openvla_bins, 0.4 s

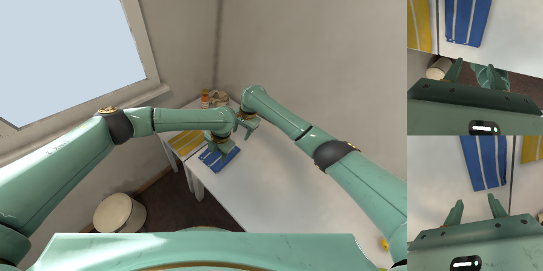R 175 -9 641, 1 62 78, -69 -56 45, 56. L 57 80 573, 0 62 79, 69 57 -44, 56. Base. Head 0 52. Camera 681, 0 -62 -79

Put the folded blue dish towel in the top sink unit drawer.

136 156 173 133 126 133 130 139 155 173 133 126 134 130 128 128 128 128 128
